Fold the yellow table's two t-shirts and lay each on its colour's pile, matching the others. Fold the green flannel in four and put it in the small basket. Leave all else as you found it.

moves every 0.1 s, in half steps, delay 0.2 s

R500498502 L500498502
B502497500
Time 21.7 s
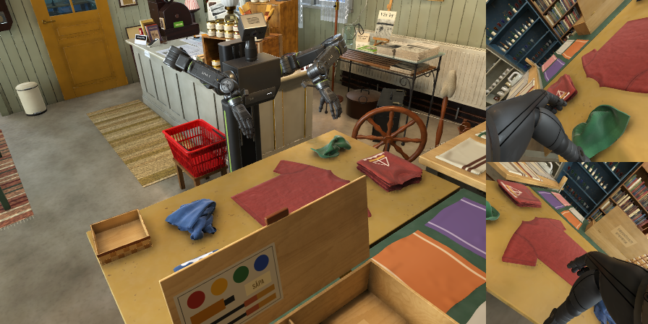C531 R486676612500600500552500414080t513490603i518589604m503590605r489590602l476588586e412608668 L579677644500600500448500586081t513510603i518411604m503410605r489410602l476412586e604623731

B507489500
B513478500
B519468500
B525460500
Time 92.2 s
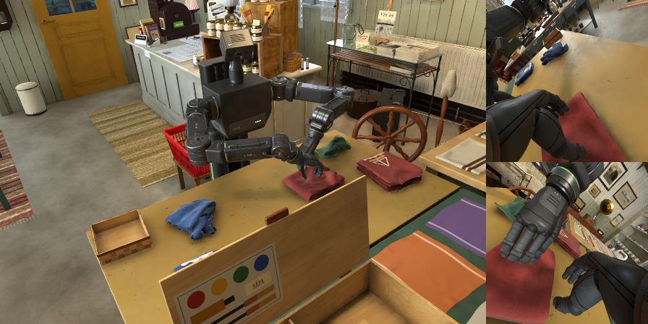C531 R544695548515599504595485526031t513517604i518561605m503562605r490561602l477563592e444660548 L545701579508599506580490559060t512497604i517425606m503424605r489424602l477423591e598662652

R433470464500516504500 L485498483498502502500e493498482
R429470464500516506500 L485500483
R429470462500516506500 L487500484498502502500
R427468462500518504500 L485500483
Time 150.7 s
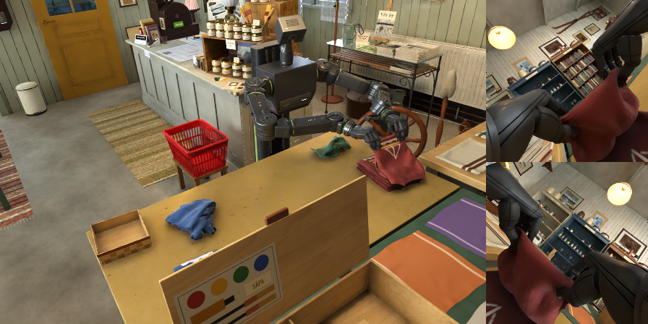C531 R617688580549573452552432449003t513530604i518546607m503545607r490536601l477540592e507670607 L643688593513573433486568572002t513469605i518454606m504455607r489463602l476460592e655681710

R485526526 L487526526
R485526524 L489526526
R485526522 L489526524
R487526522e494512504 L489526524e499512518
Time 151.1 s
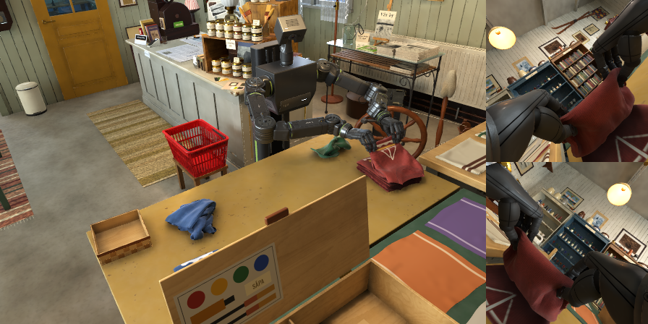C531 R614692584549573452552432449003t513530604i518546607m503545607r490536601l477540592e505674608 L640692597513573433486568572002t513469605i518454606m504455607r489463602l476460592e655685714

R487524522 L489524524
R487524520 L491522522
R487524520 L491522522
R487524518 L491522520
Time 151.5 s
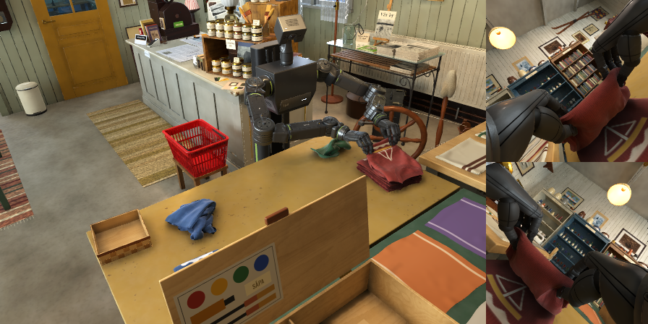C531 R613697588549573452552432449003t513530604i518546607m503545607r490536601l477540592e504676609 L639697601513573433486568572002t513469605i518454606m504455607r489463602l476460592e655687718

R487522520 L491522520
R489522518 L491522520
R492516514
L496508508
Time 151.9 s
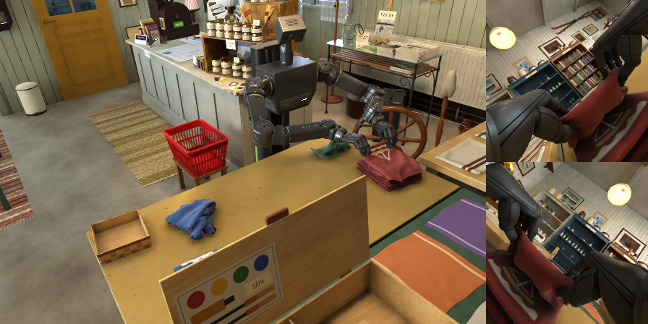C531 R611701591549573452552432449003t513530604i518546607m503545607r490536601l477540592e503679609 L637701604513573433486568572002t513469605i518454606m504455607r489463602l476460592e654690721

L498502504
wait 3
R496502502 L498504504
R496506504 L498506506
R496510506 L496510506
